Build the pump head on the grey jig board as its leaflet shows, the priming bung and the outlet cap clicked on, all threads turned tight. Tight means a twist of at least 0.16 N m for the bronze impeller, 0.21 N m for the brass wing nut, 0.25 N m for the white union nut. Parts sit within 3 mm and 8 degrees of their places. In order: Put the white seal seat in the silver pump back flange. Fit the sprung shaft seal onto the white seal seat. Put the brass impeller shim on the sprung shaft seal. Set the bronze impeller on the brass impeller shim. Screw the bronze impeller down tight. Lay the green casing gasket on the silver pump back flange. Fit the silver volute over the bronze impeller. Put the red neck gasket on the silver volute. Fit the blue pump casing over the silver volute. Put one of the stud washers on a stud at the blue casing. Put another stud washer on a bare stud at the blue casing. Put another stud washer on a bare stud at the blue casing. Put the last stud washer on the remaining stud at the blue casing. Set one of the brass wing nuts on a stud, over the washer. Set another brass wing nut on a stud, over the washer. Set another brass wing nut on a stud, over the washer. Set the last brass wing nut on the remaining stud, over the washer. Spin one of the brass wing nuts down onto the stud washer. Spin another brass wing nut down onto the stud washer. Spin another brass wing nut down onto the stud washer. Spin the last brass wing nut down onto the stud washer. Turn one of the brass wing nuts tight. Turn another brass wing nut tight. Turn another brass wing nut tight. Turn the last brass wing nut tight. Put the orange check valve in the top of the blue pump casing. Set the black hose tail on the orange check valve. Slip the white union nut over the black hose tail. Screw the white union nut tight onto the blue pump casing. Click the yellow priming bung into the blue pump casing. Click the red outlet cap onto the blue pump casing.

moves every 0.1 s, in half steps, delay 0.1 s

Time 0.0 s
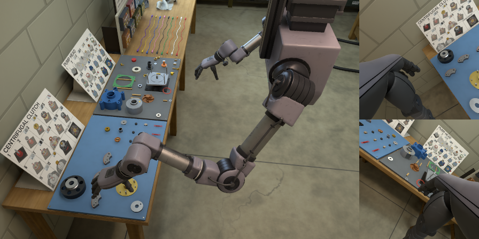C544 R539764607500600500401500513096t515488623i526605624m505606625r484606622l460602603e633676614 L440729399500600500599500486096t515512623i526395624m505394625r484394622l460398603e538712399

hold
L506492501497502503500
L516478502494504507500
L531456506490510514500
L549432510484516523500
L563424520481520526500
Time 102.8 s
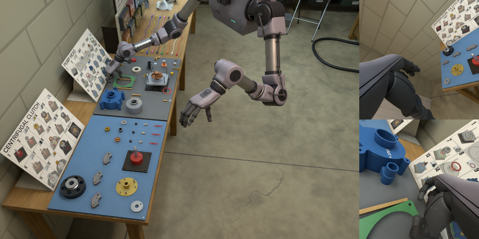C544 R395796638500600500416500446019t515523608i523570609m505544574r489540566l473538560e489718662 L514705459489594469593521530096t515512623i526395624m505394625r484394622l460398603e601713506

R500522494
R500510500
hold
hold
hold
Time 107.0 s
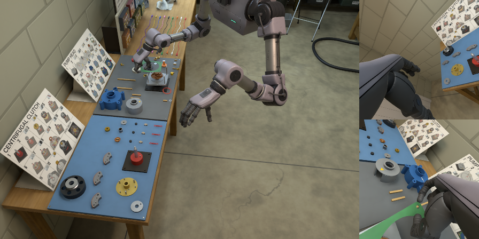C544 R444769629499600500416500446014t515525609i522564609m505545563r488543556l472540551e533726682 L514705459489594469593521530096t515512623i526395624m505394625r484394622l460398603e601713505

R528514497
R511510499
R504506499
hold
hold
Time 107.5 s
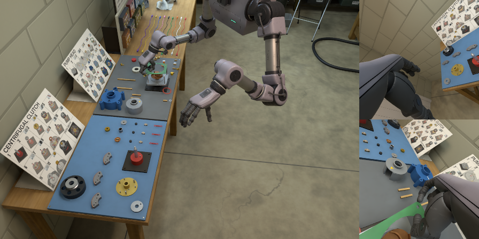C544 R450771628499600500416500445014t515525609i522564609m505545563r488543556l472540551e542727680 L514705459489594469593521530096t515512623i526395624m505394625r484394622l460398603e601713506

R500500500500502498500
R500504500504508499500
R500508500506514500500
R500510498504512499500
R500510500
R500510502
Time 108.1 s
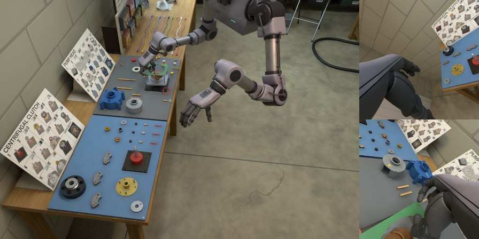C544 R450773628501600503412502452014t515525609i522564609m505545563r488543556l472540551e543728675 L514705459489594469593521530096t515512623i526395624m505394625r484394622l460398603e601713506

R500512500
R500512500
R500510500
R500512500
R500512500
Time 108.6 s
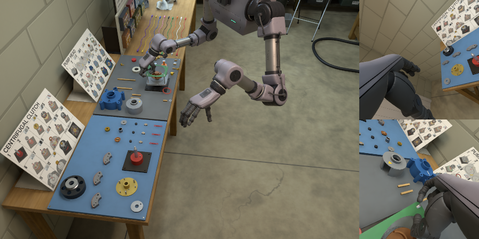C544 R450776628501600504412502452014t515525609i522564609m505545563r488543556l472540551e544728674 L514705459489594469593521530096t515512623i526395624m505394625r484394622l460398603e601713506

R500510500
R500512500
R500512500
R500510500
R500510500
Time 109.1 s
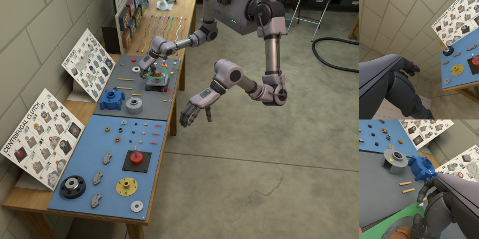C544 R450779628501600504412502452014t515525609i522564609m505545563r488543556l472540551e544728674 L514705459489594469593521530096t515512623i526395624m505394625r484394622l460398603e601713506

R500512500
R500510500
R500508500
hold
R500502500
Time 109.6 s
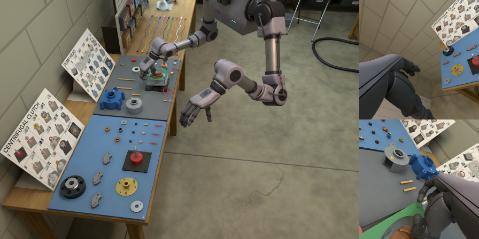C544 R450782628501600504412502452014t515525609i522564609m505545563r488543556l472540551e544728673 L514705459489594469593521530096t515512623i526395624m505394625r484394622l460398603e601713506

Rt503508497i499494498l500501500
hold
Rt502506498i499495499
Rt500502499i500498499l500499500
Rt499499500i500500499
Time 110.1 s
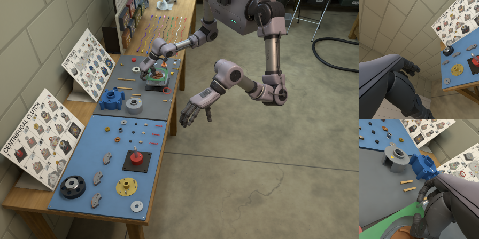C544 R450782628501600504412502452014t516526609i522565610m505545563r488543556l472541551e544728673 L514705459489594469593521530096t515512623i526395624m505394625r484394622l460398603e601713506

Ri500501499
Rt499498500
Rt500497500i500504500m500499503r500499503l500499502
Rt501495500i501506500m500499507r500498506l500499504
Rt501497500m500498507r500497507l500499506
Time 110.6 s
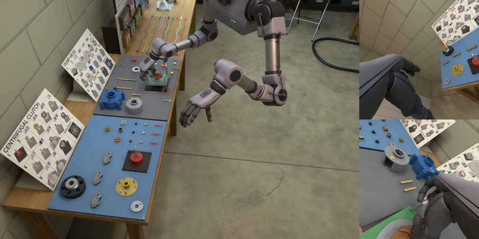C544 R450782628501600504412502452017t514523608i523566609m505544564r488543556l472539551e544728673 L514705459489594469593521530096t515512623i526395624m505394625r484394622l460398603e601713506

Rm500500506r500498506l500499505
Ri500501500m500500504r500499504l500499504
Rm500501503
hold
R500500500502500500500m500500501r500500501l500500501
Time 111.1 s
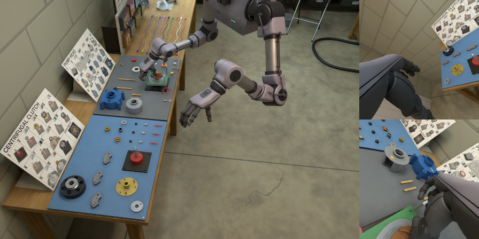C544 R450782628501600504412502452022t515521608i523572609m505544573r489540565l473537559e544728673 L514705459489594469593521530096t515512623i526395624m505394625r484394622l460398603e601713506

R498498500505500495500
R495498497509500490500
R489502495518500480500
R487508493526500472500
R488512491523500475500
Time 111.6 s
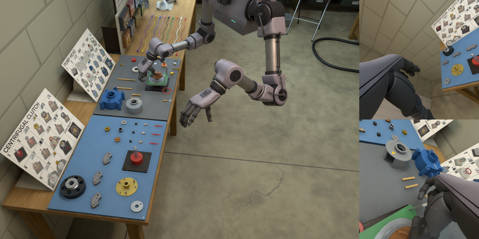C544 R449783628511598514413517453022t515521608i523572609m505543574r489540566l473538560e539730668 L514705459489594469593521530096t515512623i526395624m505394625r484394622l460398603e601713506

R493514494515500483500
R498508500508500492500
R500498500
R502482499497500503500
R504464501492500508500
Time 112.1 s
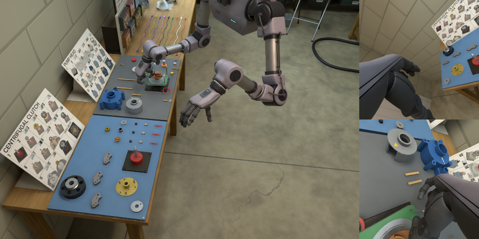C544 R449783627521595522416529455022t515521608i523572609m505543574r489540566l473538560e532731660 L514705459488594469593521530096t515512623i526395624m505394625r484394622l460398603e601713506

R509448506483500518500
R512440509477500527500
R512448509477500525500
R509464504482500520500
R504482501489500510500
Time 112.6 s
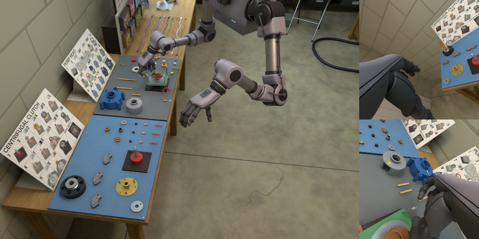C544 R450770628503600507412506452022t515521608i523572609m505543574r489540566l473538560e540729672 L514705459489594469593521530096t515512623i526395624m505394625r484394622l460398603e601713505

hold
hold
hold
hold
Rt500498504i500504506m500500505
Rt500490512i501514514m500505522
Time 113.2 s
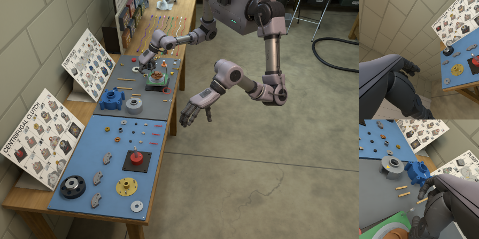C544 R451769628501600504412503452022t515520609i523572610m505543574r489540566l473538560e543728675 L514705459489594469593521530096t515512623i526395624m505394625r484394622l460398603e601713505

Rt500478515i502526515m500527543
Rt500473510i502524508m500552543
Rt500479502i502517500m500554525
Rm500533506
Rt500496499m500516500
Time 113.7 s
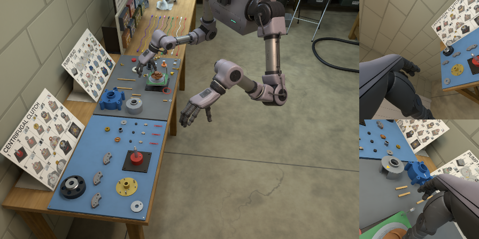C544 R450769628501600504412503452096t515490623i526605625m505600626r489540566l473538560e543728675 L514705459488594469593521530096t515512623i526395624m505394625r484394622l460398603e601713506

hold
hold
R497496489500496502500t500506502i500498501m500498500
R490492473500490502500t500509501i500495501m500494499
R479494445500482500500t500511501i499492501m500491500
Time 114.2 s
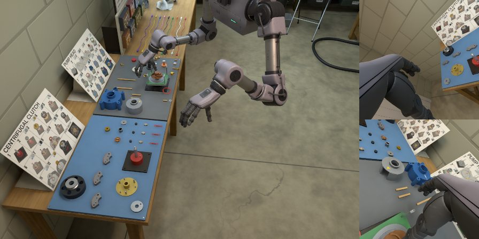C544 R450769627500600504413502450096t515491624i526604625m505605626r489540566l473538560e542728674 L514705459489594469593521530096t515512623i526395624m505394625r484394622l460398603e601713506

R471498420498472500500t500510500i499491500m500490500
R465502402498466500500t500510500i499491500m500490500
R462506397498464500500t500510500i499490500m500489500
R461508393496464499500t500505500i499490500m500489500
R461508393496464499500t500505500i499491500m500495500
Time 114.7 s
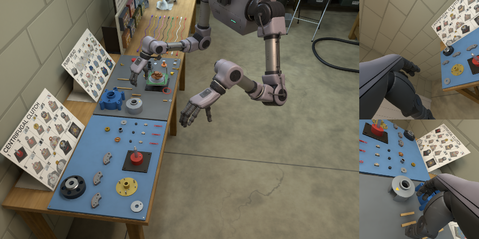C544 R441769603500600502431501428065t515508625i524588626m505588625r489540566l473538560e532731654 L514705459489594469593521530096t515512623i526395624m505394625r484394622l460398603e601713506

R465510402498466501500i500496500m500495500
R469510418498470501500t500503500i500497500
R480512441498480500500t500502500
R487510470498490500500t500512499i499493499m500494499r500501498l500500498
R497508489t500501500i500499500m500499500r500501500l500501500
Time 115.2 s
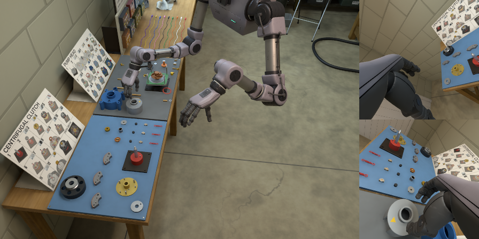C544 R433772580500600500453500412050t515515625i523579625m505580625r489540565l473538559e516728635 L514705459489594469593521530096t515512623i526395624m505394625r484394622l460398603e601713506

Rr500500501l500500501
Ri500503500l500500501
hold
R500502500
R500516500
R502534500
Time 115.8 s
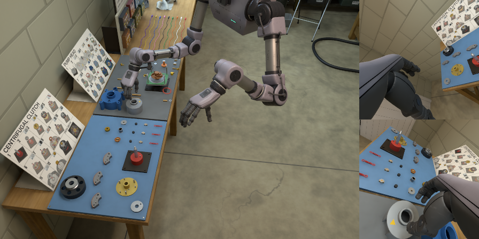C544 R433773580500600500453500412052t515513625i524581625m505581625r489540566l473538560e516728634 L514705459489594469593521530096t515512623i526395624m505394625r484394622l460398603e601713506

R502550500
R500556500
R500542500
R500524500
hold
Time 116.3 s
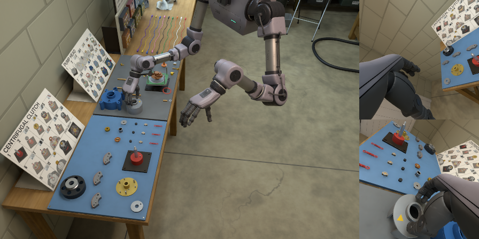C544 R433785580500600500453500412053t515513625i524581625m505581625r489540566l473538560e515728635 L514705459489594469593521530096t515512623i526395624m505394625r484394622l460398603e601713506

R500502500
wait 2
Rt500504500i500496500m500496500
Rt500506500i500495500m500495500
Ri500495500m500495500
Rt500505500i500495500m500495500
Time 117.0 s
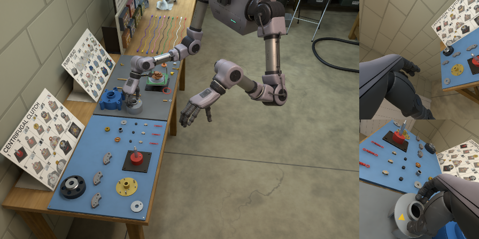C544 R433786580500600500453500412047t515516625i523577625m505577625r489540566l473538560e515728635 L514705459488594469593521530096t515512623i526395624m505394625r484394622l460398603e601713506

Rt500504500i500495500m500495500
Rt500505500i500496500m500495500
Rt500505500i500496500m500499500
Rt500506499i500498500m500497499r500500499
Rt501517496i499493498m500492497r500500497l500500498
Rt502527492i499488497m500487495
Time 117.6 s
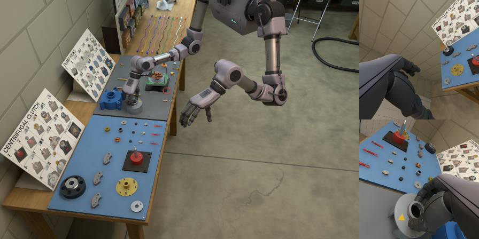C544 R433786580500600500453500412036t515521625i523572625m505572625r489540566l473538560e515728635 L514705459489594469593521530096t515512623i526395624m505394625r484394622l460398603e601713506

Rt502528491i499487496m500486495r500500497l500500497
Rt503529491i499485496m500485495r500500497
Rt503528491r500500497l500500498
Ri499485497r500500497l500500498
Rr500501497l500500498
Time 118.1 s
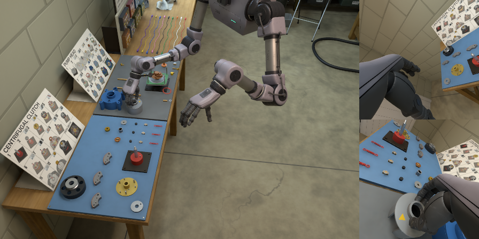C544 R433786580500600500453500412034t515523624i523571625m505571625r489540561l473538556e515728635 L514705459489594469593521530096t515512623i526395624m505394625r484394622l460398603e601713506

R500498500
R500492500r500501498l500501498
R500476500
R498452500i499485496r500501498l500501498
R500426500
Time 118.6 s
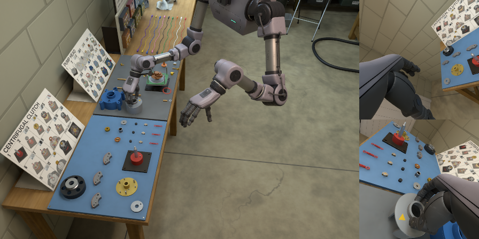C544 R433780580500600500453500412034t515523624i523571625m505572625r488542557l473539553e516728635 L514705459489594469593521530096t515512623i526395624m505394625r484394622l460398603e601713505

R501402502
R509398515500492500500r500501499l500501499
R518416536500482500500
R531440564500468498500
R544462588502456499500
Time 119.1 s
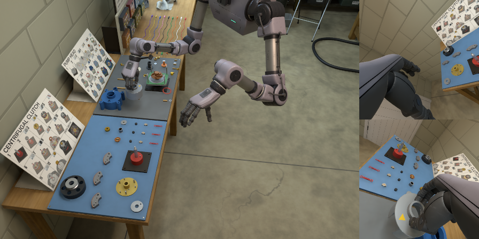C544 R437758587499600500465499406034t515523624i523571625m505572625r488543555l472540551e515729642 L514705459488594469593521530096t515512623i526395624m505394625r484394622l460398603e601713505

R550474602500448498500
R556480605500446498500
R555480607500444498500
R555480607500444498500
R553480609500446498500
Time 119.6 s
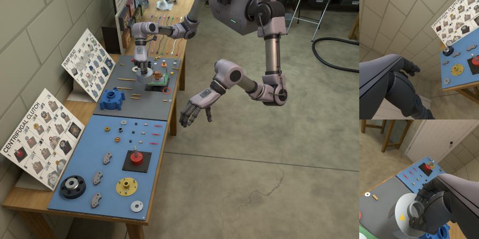C544 R450752613498600500509501400034t515523624i523571625m505571625r488543555l472540551e511725675 L514705459488595469593521530096t515512623i526395624m505394625r484394622l460398603e602713505

R555480609501444496500
R548490593499452496500
R539506574499462496500
R528528553499474498500
R513548528500486498500
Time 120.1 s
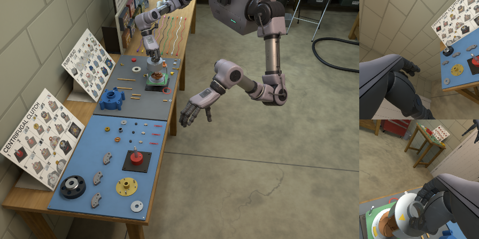C544 R463750637499600500550501413034t515523624i523571625m505571625r488543555l472540551e503696715 L514705459488594469593521530096t515512623i526395624m505394625r484394622l460398603e602713505

R504550509
R500538500
R498522501500500500500
hold
hold
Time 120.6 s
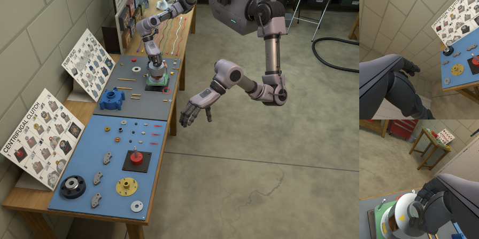C544 R464760639500600500553500415034t515523624i523571625m505571625r488543555l472540551e508702711 L514705459489594469593521530096t515512623i526395624m505394625r484394622l460398603e601713505

hold
R500500500
R500504502500502498500
R498508501
R498508500
R500510500
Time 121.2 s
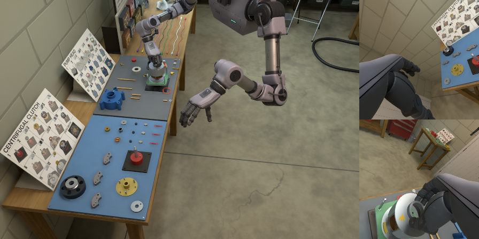C544 R464761639501600500552500415034t515523624i523571625m505571625r488543555l472540551e508703711 L514705459489594469593521530096t515512623i526395624m505394625r484394622l460398603e601713506

R502510500
R500510500
R500510500
R500510500t504528491
R500510500
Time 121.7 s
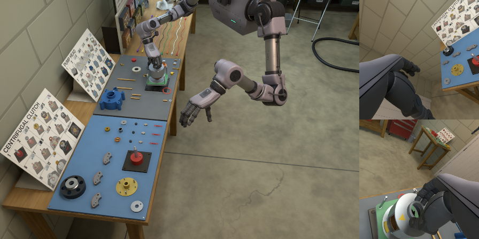C544 R464764639501600500552500415034t515523624i523571625m505571625r488543555l472540551e510706709 L514705459489594469593521530096t515512623i526395624m505394625r484394622l460398603e601713506

R498510500
R500510500
R500508500
R500508500
R498510500
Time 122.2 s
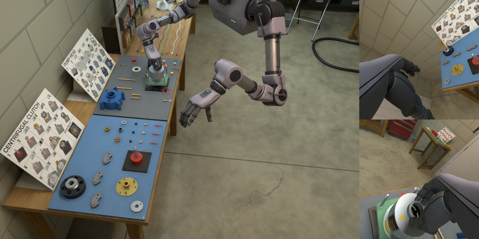C544 R464767639501600500552500415034t515522624i523571625m505571625r488543555l472540551e511708707 L514705459489594469593521530096t515512623i526395624m505394625r484394622l460398603e601713506

R500510500
R500510500
R500510500
R500510500
R500510500
